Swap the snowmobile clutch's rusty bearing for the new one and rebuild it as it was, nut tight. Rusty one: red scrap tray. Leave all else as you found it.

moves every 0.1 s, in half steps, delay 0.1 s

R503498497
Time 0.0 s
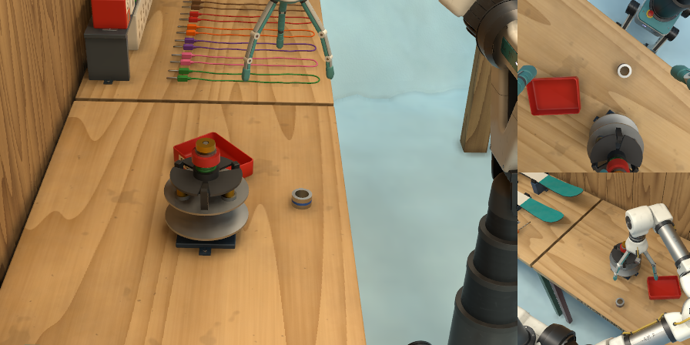C533 R515691646500600500509500400175t500404700i583548700m417548700e556633723

R496498492500502500500t500506500i495497500m505497500
R487500483500504500500t500512500i490494500m510494500
R469504466500508500500t500511500i490494500m510494500
R452508448500514500500t500511500i491495500m509495500
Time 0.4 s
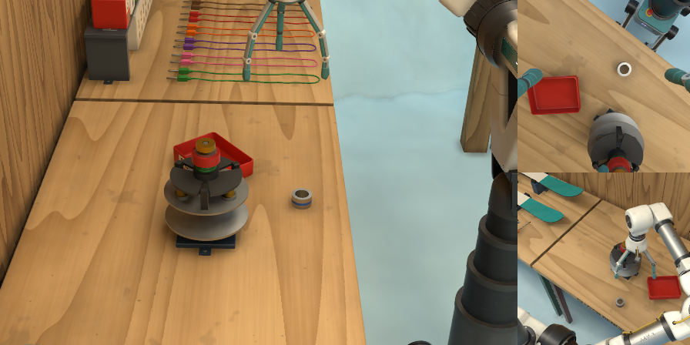C533 R513691644500600500507500400156t500416700i573542700m427542700e555632720

R435512430500518500500t500511500i490495500m510495500
R420514416500522500500t500511500i491495500m509495500
R412518409501522503500t500511500i491495500m509495500
R409518406501522503500t500511500i491494500m509494500
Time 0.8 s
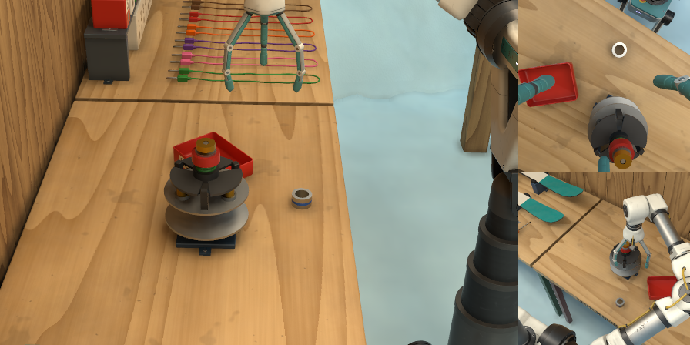C533 R500694631501600500495500400128t500430700i561536700m439536700e546632706

R409522406499522502500t500511500i491494500m509494500
R412526409499522502500t500511500i490494500m510494500
R420534418499522502500t500511500i490495500m510495500
R431536428499520502500t500511500i490495500m510495500
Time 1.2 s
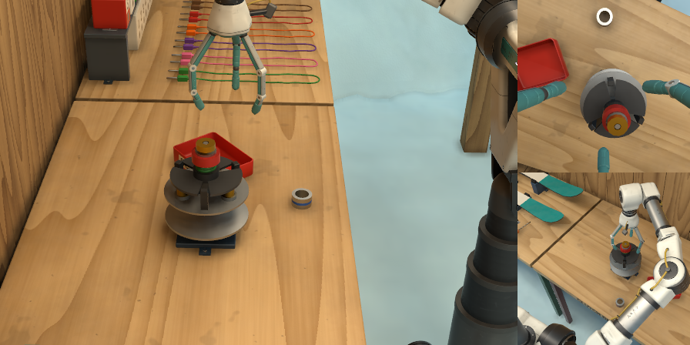C533 R485698616501600500482500402098t500446700i548528700m452528700e538635686

R449536445499518504500t500512500i490494500m510494500
R467532461499514504500t500512500i490494500m510494500
R482522479t500505500i490494500m510494500
Rt500505500i495497500m505497500
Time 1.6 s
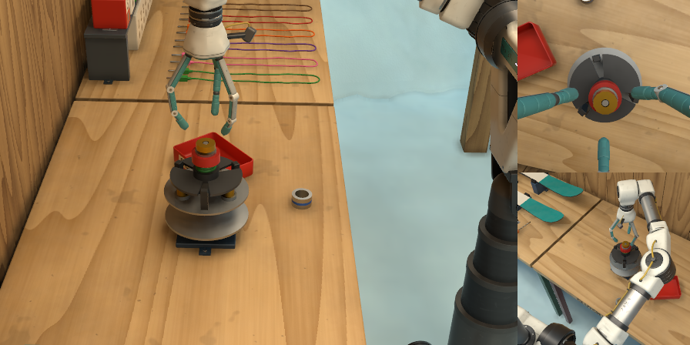C533 R477704608500600500473500404068t500460700i535520700m465520700e535639676

Rt500502500i499499500m501499500
Rt500513498i487493497m513493497
R503498497t500502499i498499499m502499499
Rt500498500i501501500m499501500
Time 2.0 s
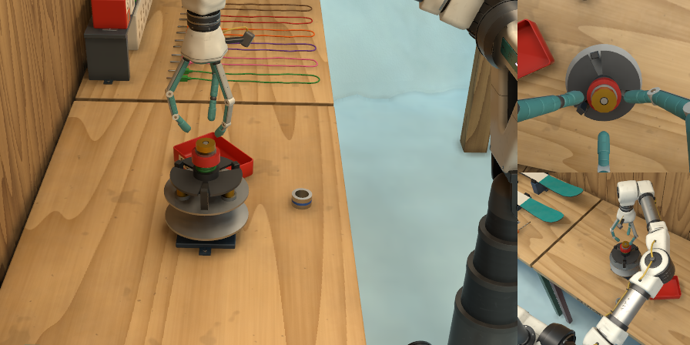C533 R477705608500600500473500404049t500469699i526515698m474515698e535639676

hold
Ri502501501m498501501
R505496497
R506496496
hold
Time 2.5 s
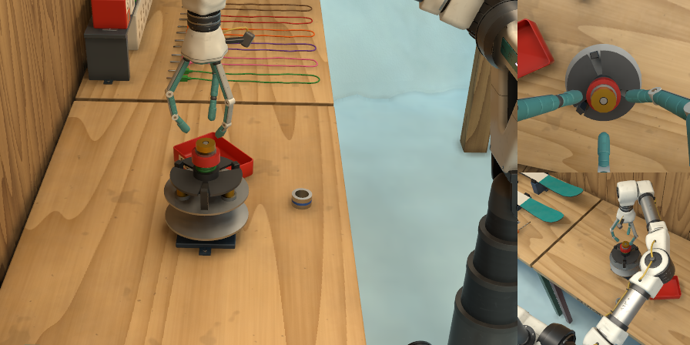C533 R477705608500600500473500404060t500464699i532518700m468518700e535639676

hold
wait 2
R503504499500506500500t500505500i495497500m505497500
R503512499500512500500
R503526499500520500500t500505500i495497500m505497500
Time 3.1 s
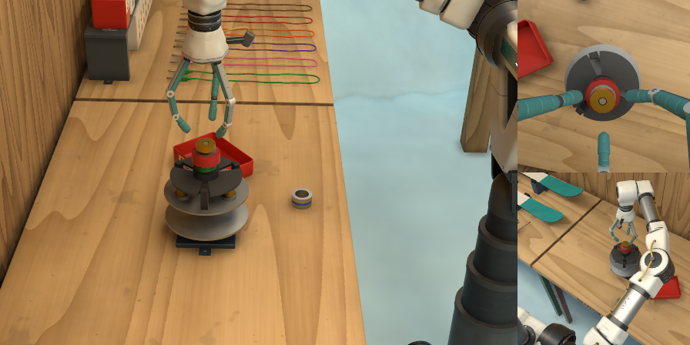C533 R477705608500600500472500404054t500467699i529517700m471517700e535639676

R502534501502524501500t500505499i494496498m506496498
R502538501502526501500t500514497i482489495m518489495
R503534499500526500500t500500501i501500500m499500500
R503528497500522500500
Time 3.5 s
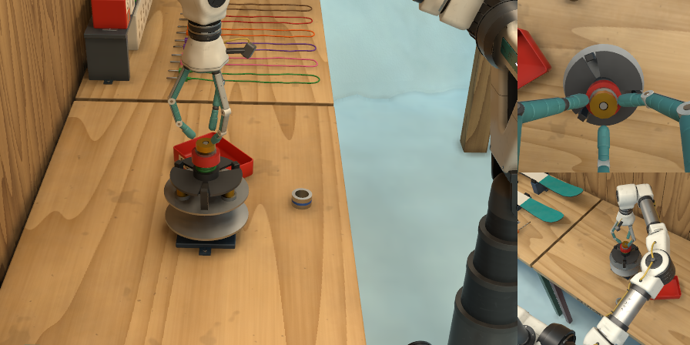C533 R477711608500600500459500409025t500478697i515509697m485509697e534642677

R503520497500518500500
R503512499500512500500t500498500i503502501m497502501
hold
hold
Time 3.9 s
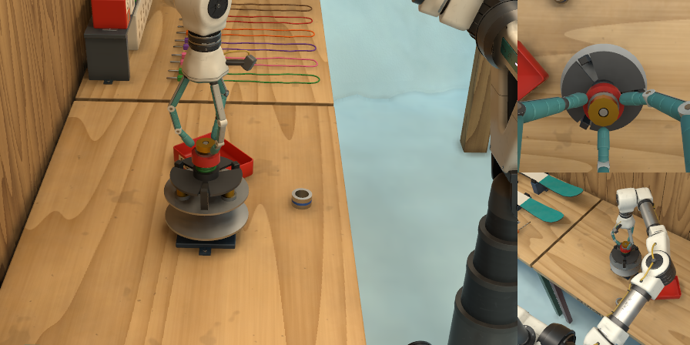C533 R477715608500600500450500414046t500471700i526514699m474514699e534643677

hold
hold
R503498497500494500500t500503500i497499500m503499500
R503498499500486500500t500505500i495498500m505498500
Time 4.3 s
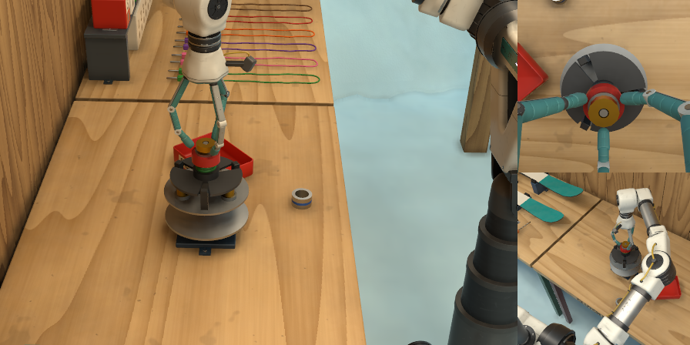C533 R477715608500600500450500413045t500471700i525514700m475514700e534643677

R503498499500466500500t500505500i496498500m504498500
R503496499500446500500t500505500i496497500m504497500
R503496497500414500500t500505500i496497500m504497500
R503496497500388500500t500503499i496497499m504497499e499504497
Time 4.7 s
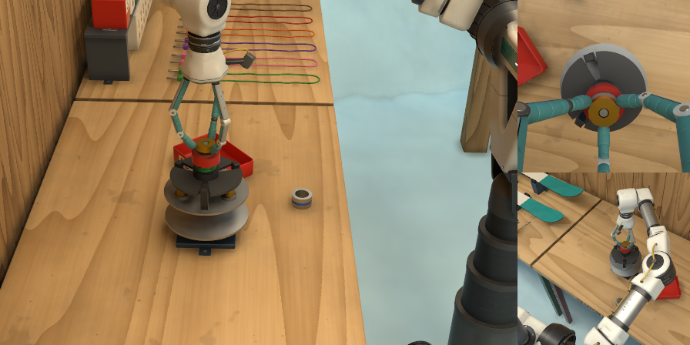C533 R477715608500600500476500403034t500477700i520512700m479511700e534644677

R503498499500370500500t500517494i479488492m522488492
R503498499499362502500t500530488i465480483m538481482
R503498497499360502500t500533486i462478481m542479479
R503496497499360502500t500531488i463479482
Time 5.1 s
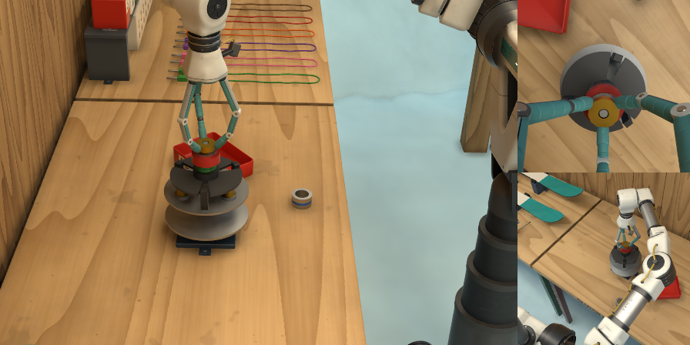C533 R477715608500600500551500414029t500480698i518510698m480511699e533645678

R504496495502360501500t500531487i461478480m543476478
R504496493502360501500t500533487i459478479m544475477
R504496493500360500500
R506496496500360500500
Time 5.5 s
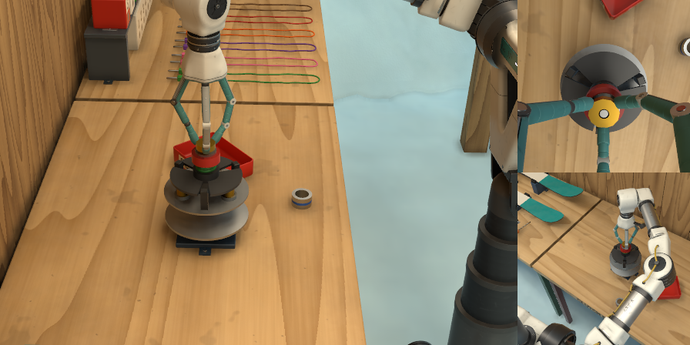C533 R476715608500600500598500478029t500480698i517509698m480511699e533647678

R506496494500360500500
R508496494499360502500
R508496496499360502500
R508496496500360500500t500532487i459479479
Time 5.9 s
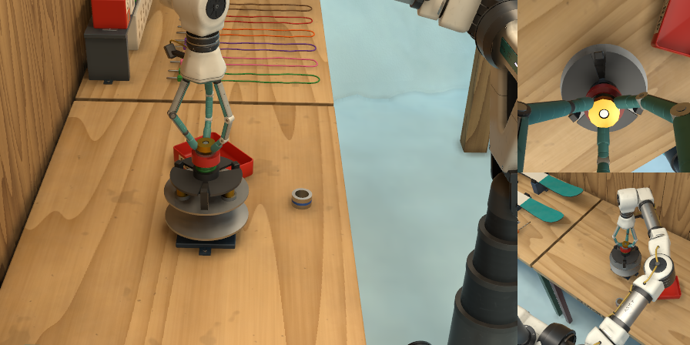C533 R476715608500600500583500556029t500480698i517509698m480511699e532649678

R508496496500360500500
R508496496500360500500
R509496499500360500500
R509496499500360500500
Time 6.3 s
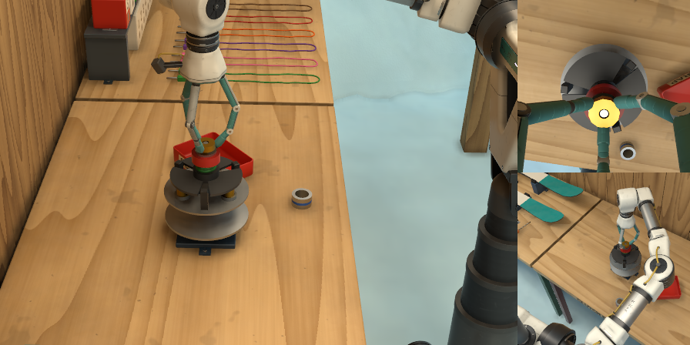C533 R476715608500600500516500599029t500480698i518509698m480511699e532650678

R508496501500360500500e499506502
R506496500500360500500i458480479e501502503
R506496502500360500500
R506496502500360500500
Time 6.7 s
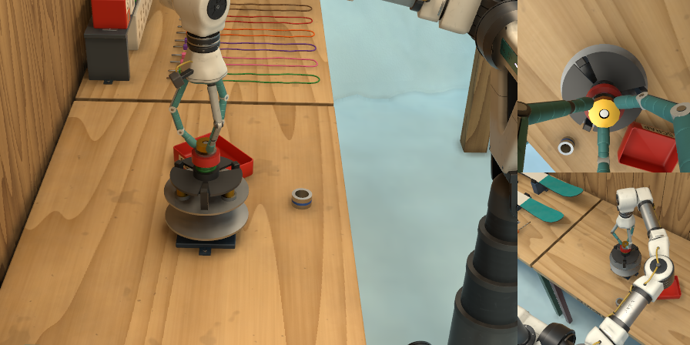C533 R476715607500600500439500579029t500480698i517510698m480511699e532651678

R506496502500360500500
R504496501500360500500
R503496503500360500500
R503496503500364500500
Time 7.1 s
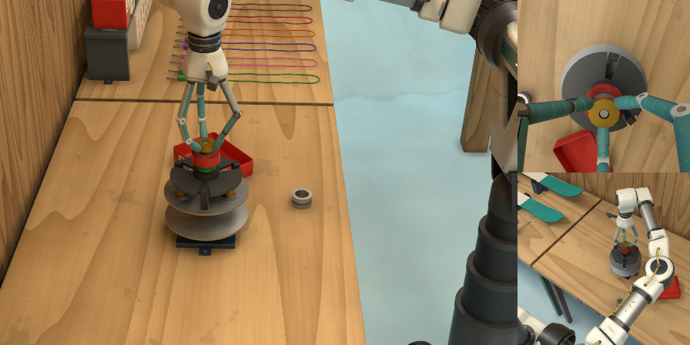C533 R477715607500600500400500509029t500480698i517510698m480511699e532652678

R501496503500378500500
R502496501500400500500
R500496500500436500500
hold
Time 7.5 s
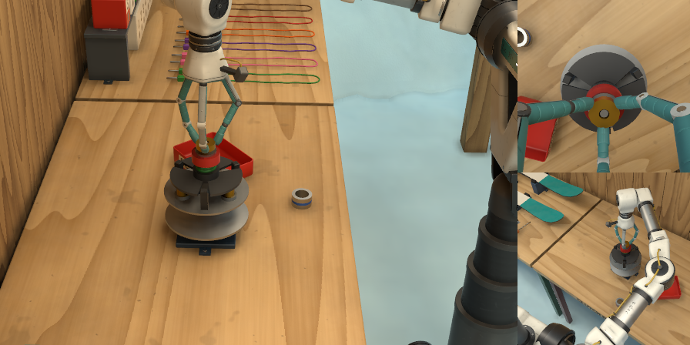C533 R477715608500600500413500450029t500480698i517510698m480511699e531653679

hold
Ri458481479m544475476
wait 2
R503498499500500500500
hold
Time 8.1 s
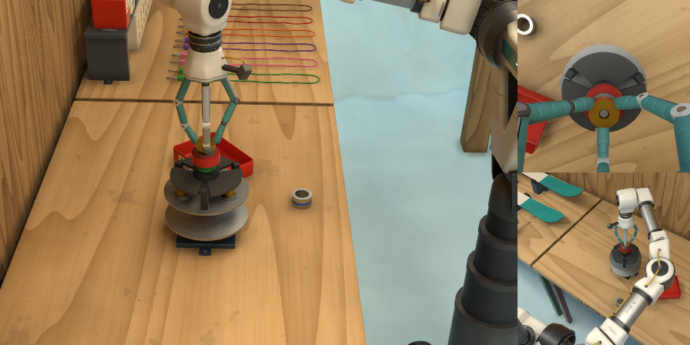C533 R477715608500600499416500446029t500480698i517510698m480511699e531653678

hold
hold
R503498499500500500500
hold
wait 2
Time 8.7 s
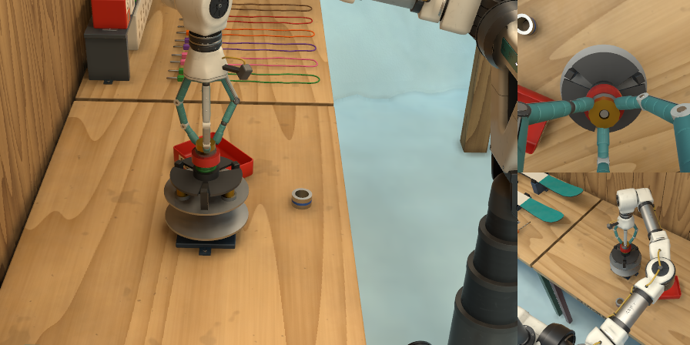C533 R477715608500600499416500445029t500481698i517511698m480511699e531653679

R501496498502504501500t500522492i469486487m532482486
R500496500502512501500t500506498i491496497m510494497
R498496499502528501500t500499500i500501500m499500500
R500496500500548500500t500499500i501501500m499500500
R501498498500580500500t500499500i500502500m498500500
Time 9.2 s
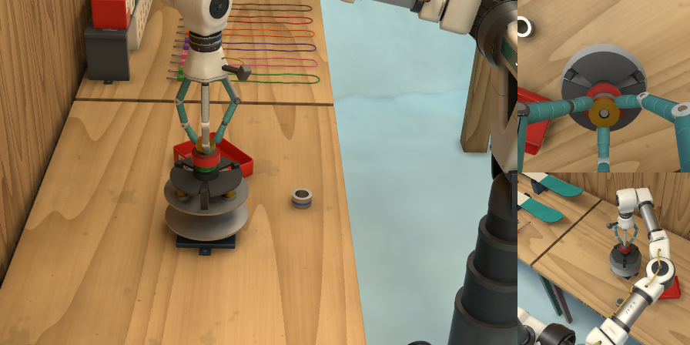C533 R477715608500600500411500454033t500478698i520510699m479512699e531653678

R503498499500610500500t500499500i500502500m498501500
R503498499501630498500t500496500i503504500m496502500
R503498497500638500500t500494501i504503500m497502500
R503498497500640500500
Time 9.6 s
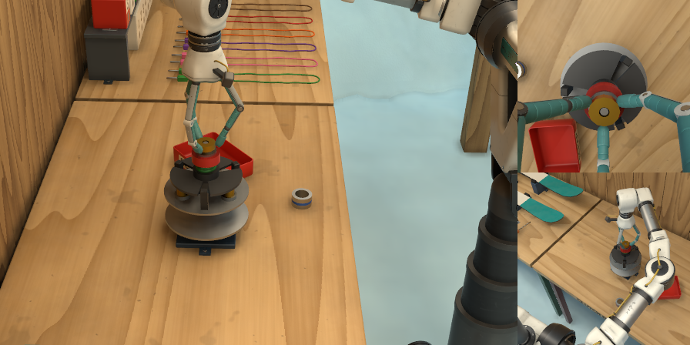C533 R477715608500600500401500515040t500475698i523514699m476513699e531653678

R503498497500640500500
R503496497500640500500i501500500m500501500
R503496499500640500500
R503496499500640500500e501492498
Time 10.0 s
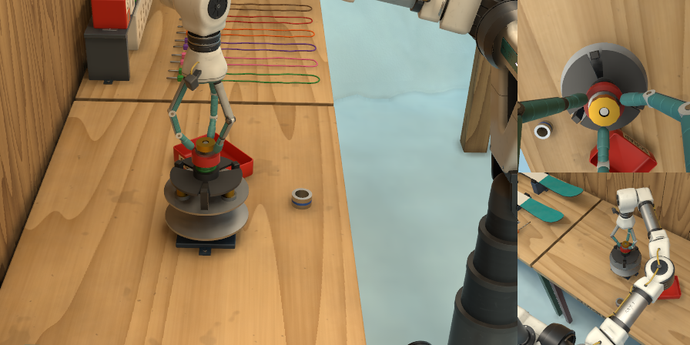C533 R477715608500600500443500582045t500471699i525515699m475515699e531652678

R503498499500640500500
R503498499500640500500
R503500497500640500500
R503498497500640500500
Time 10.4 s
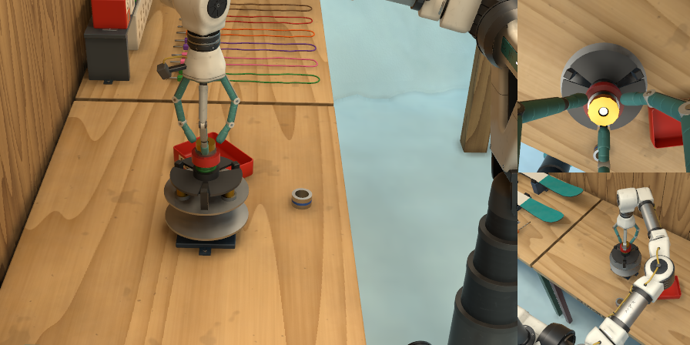C533 R477714608500600500522500598045t500471699i526515699m475515699e532650678

R503498497500640500500
R504498499500640500500
R503498499500640500500e501488496
R503498499500640500500
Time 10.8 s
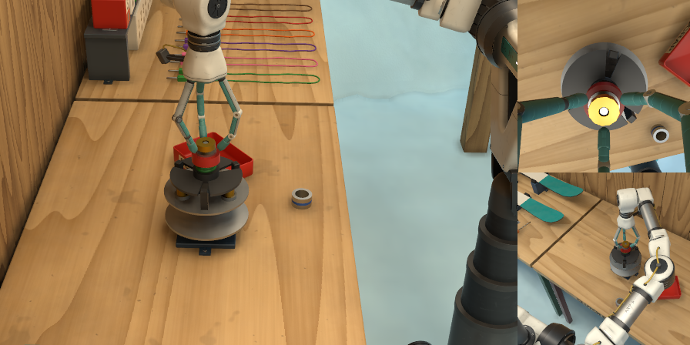C533 R477715608500600499586500551045t500471699i526515699m475515699e532649678

R503496497500642500500
R503496497500642500500
R503498499501640498500
R503498499501640498500
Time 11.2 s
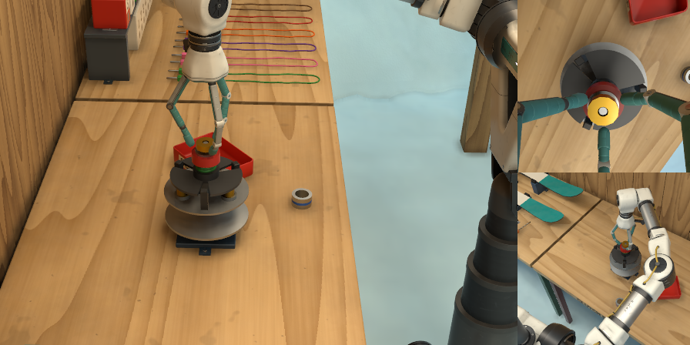C533 R477715608500600500596500471045t500471699i526515699m475515699e533647678

R503498497500640500500
R503496497502640501500
R503496499500640500500
R503498499500640500500
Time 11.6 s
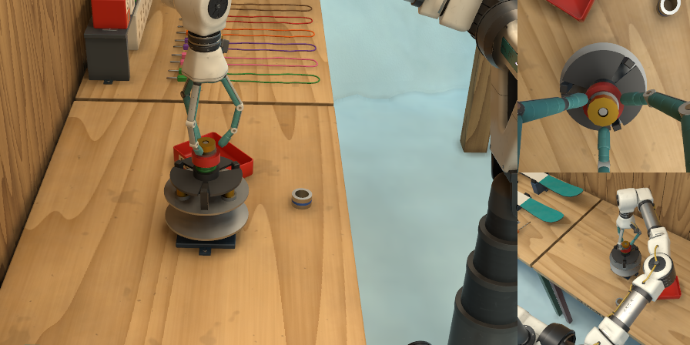C533 R477714608500600500544500410045t500471699i526515699m475515699e533646677

R503500499500638500500
R503498499500622500500
R503496497500600500500
R503496499500564500500
